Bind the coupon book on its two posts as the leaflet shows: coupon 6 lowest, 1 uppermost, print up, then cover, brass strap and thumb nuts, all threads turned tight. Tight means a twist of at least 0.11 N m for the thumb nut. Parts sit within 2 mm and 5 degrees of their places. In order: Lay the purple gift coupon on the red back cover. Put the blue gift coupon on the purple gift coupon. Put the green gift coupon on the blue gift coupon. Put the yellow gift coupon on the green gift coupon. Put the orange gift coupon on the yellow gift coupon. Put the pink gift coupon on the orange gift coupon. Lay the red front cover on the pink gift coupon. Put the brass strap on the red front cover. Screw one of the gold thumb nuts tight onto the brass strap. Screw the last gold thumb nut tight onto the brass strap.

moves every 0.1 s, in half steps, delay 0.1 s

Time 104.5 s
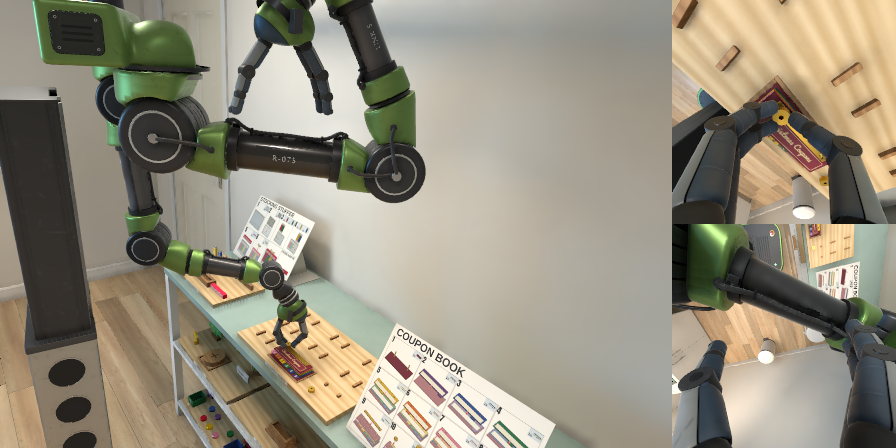C520 R478517431500600500587500550126t500425646i512574647m488574647e523541440 L476708544495600501599505489010t500513645i512485647m488487646e379625534

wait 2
L498500499500526500500
L499500497500554500500i500510496m500505498
L498500496500588500500
L498500496500610500500t500491497
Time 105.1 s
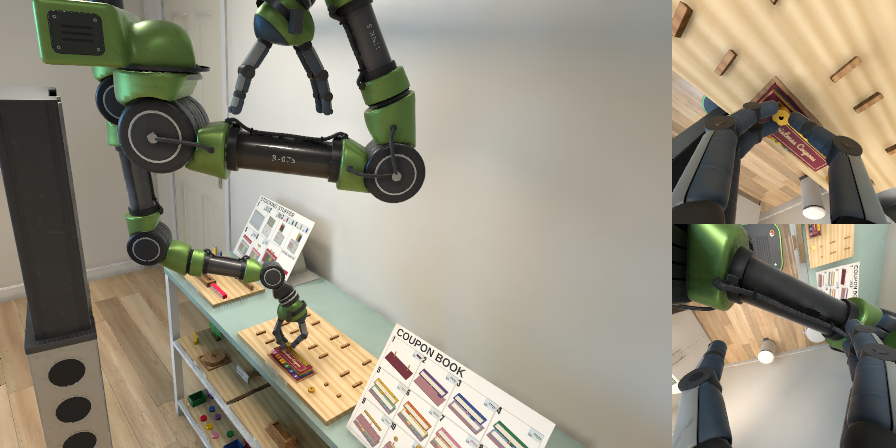C520 R478517431500600500587500550126t500425646i512574647m488574647e523541440 L476708544495600501598505482010t500513645i512485647m488488646e380625534

L496500495498628499500
L493500496498638499500
L492500497498642499500
L491500499497644501500
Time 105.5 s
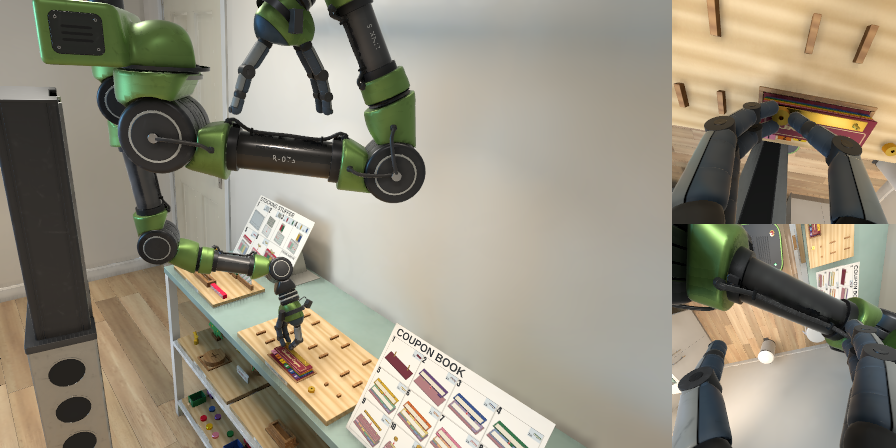C520 R478517431500600500587500550126t500425646i512574647m488574647e523541440 L475708543497600505561506421009t500513645i512486646m488488645e386625536

L491500499497644501500
L490500501499644502500
L492500502499642502500
L491500503501642503500
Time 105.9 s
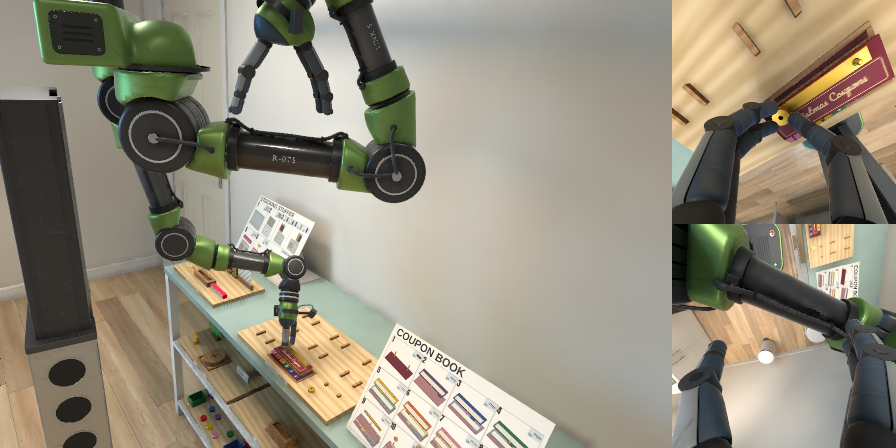C520 R478517431500600500587500550126t500425646i512574647m488574647e523541440 L474708543502600506482506402009t500513645i512485647m488487646e397623539

L492500505501642503500
L494500506501644503500
L494500506501644503500
L496500507503644502500
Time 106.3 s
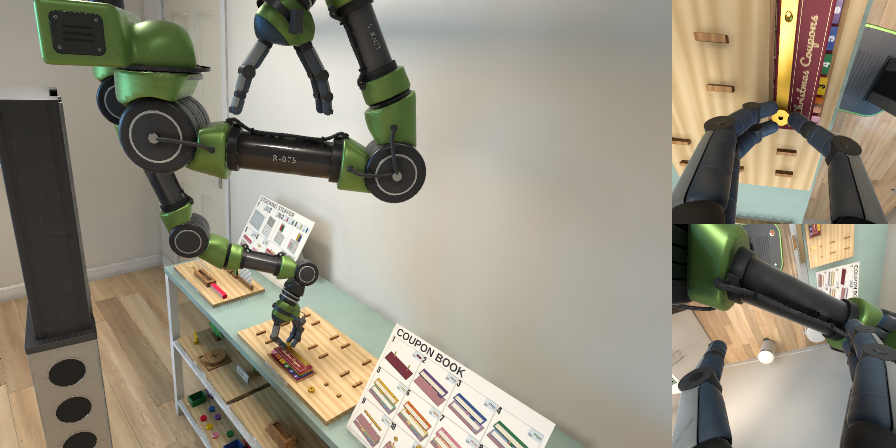C520 R478517431500600500587500550126t500425646i512574647m488574647e523541440 L474708544506600502415506447009t500513645i512485647m488487646e406620539

L496500507503644502500
L497500508503644502500
L498500506503644502500
L500500507503644499500
